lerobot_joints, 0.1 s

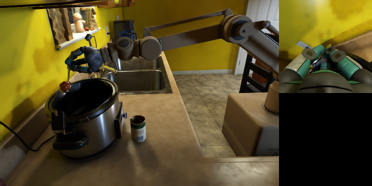R joints 87 56 99 51 16 111, 131 -939 259, 27 -95 -17, -33 8 -94, 1, tips 0 -13 120, 8 5 119, -8 5 119. Torso joints 68. Camera 794 -644 446, -90 -5 -43, -3 100 -5
{"j1.pos": 86.7, "j2.pos": 56.1, "j3.pos": 99.4, "j4.pos": 51.0, "j5.pos": 16.0, "j6.pos": 110.9, "grip.pos": 0, "thumb_x.pos": 0.0, "thumb_y.pos": -13.2, "thumb_z.pos": 119.8, "index_x.pos": 7.8, "index_y.pos": 4.5, "index_z.pos": 118.8, "middle_x.pos": -8.5, "middle_y.pos": 4.9, "middle_z.pos": 119.2, "t1.pos": 67.6}

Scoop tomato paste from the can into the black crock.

{"j1.pos": 86.7, "j2.pos": 54.7, "j3.pos": 94.6, "j4.pos": 51.0, "j5.pos": 16.0, "j6.pos": 111.0, "grip.pos": 0, "thumb_x.pos": 0.0, "thumb_y.pos": 0.8, "thumb_z.pos": 109.9, "index_x.pos": -3.6, "index_y.pos": -2.6, "index_z.pos": 108.8, "middle_x.pos": 3.6, "middle_y.pos": -2.0, "middle_z.pos": 109.1, "t1.pos": 67.6}
